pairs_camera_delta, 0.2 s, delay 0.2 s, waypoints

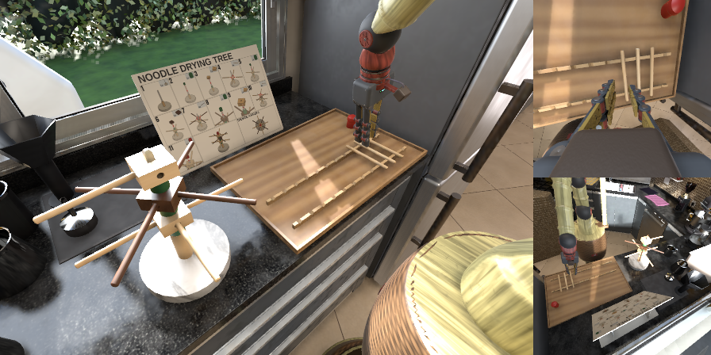R 284 -122 762, 18 65 74, 80 -54 27, 28. Camera 536, -1 -75 -67

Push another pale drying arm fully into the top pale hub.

position x=+23 y=+20 z=+40 rotation rx=+0.7 ry=-2.2 rz=-3.5
